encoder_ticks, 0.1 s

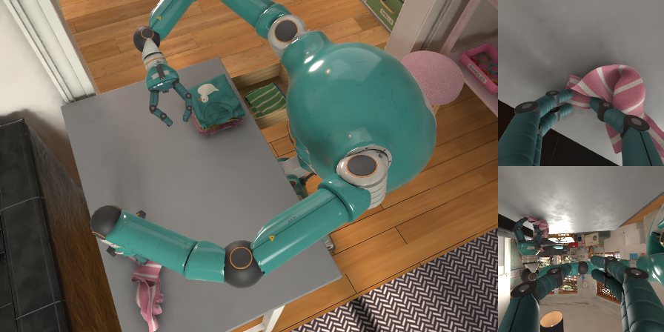R joints 101 93 -66 113 -15 51 9, 463 -110 897, -11 93 -35, -99 -11 0, 28, tips 0 -23 146, 12 22 146, -12 22 147. L joints 115 48 -73 63 89 -87 -10, 664 158 719, 1 -2 -100, -63 78 -2, 24, tips 0 21 145, 12 -20 146, -12 -20 146. Torso joints 271. Base. Camera 480 542 1740, -16 -47 -87, -95 30 2
3194,3104,1296,3332,1875,2634,2145,28,0,-23,146,12,22,146,-12,22,147,3356,2599,1213,2770,3064,1054,1931,24,0,21,145,12,-20,146,-12,-20,146,271,0,0,2048

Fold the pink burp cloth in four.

3194,3104,1296,3332,1875,2634,2146,28,0,-23,146,12,22,146,-12,22,147,3355,2601,1213,2773,3064,1053,1932,24,0,21,145,12,-20,146,-12,-20,147,271,0,0,2048
